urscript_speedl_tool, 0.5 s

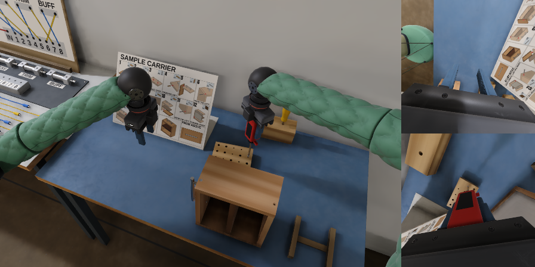R 180 743 644, 0 100 0, 47 0 -88, 42. L -172 701 587, 0 100 0, 38 0 93, 44. Base. Camera 931, 0 76 65, 100 0 0

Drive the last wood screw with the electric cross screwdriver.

speedl(in_tool([-0.001, 0.001, 0.003, 0.00, 0.00, 0.00]), a=5) # right
rq_move(181) # right
speedl(in_tool([0.000, -0.001, -0.001, 0.00, 0.00, 0.00]), a=5) # left
rq_move(153) # left
set_base([0.000, 0.000, 0.000])
